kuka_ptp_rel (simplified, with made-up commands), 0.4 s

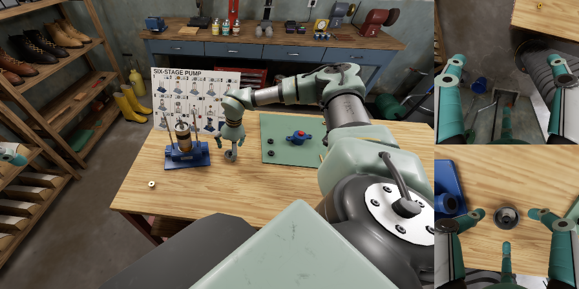R joints 88 60 -112 99 -118 79 -14, 462 -377 61, -1 0 -100, -84 -54 0, 84, tips 0 -50 146, 43 25 146, -43 25 147. L joints 119 44 -93 106 -109 125 -70, 438 215 395, 0 0 -100, 0 -100 0, 142, tips 0 82 147, 71 -41 147, -71 -41 147. Torso joints 427. Base. Head -35 48. Camera 91 -46 640, 55 -38 -74, -57 -82 0

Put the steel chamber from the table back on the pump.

R: PTP_REL {A1 -2.90, A2 -1.44, A3 -1.33, A4 -2.12, A5 0.17, A6 -4.54, A7 1.76}
R: GRIP(72.2)
R: SET_thumb({thumb_x 0.0, thumb_y 7.3, thumb_z 0.0})
R: SET_index({index_x -5.6, index_y -3.5, index_z 0.0})
R: SET_middle({middle_x 4.9, middle_y -3.7, middle_z 0.2})
L: PTP_REL {A1 -0.05, A2 -0.01, A3 0.00, A4 0.00, A5 -0.02, A6 -0.03, A7 0.01}
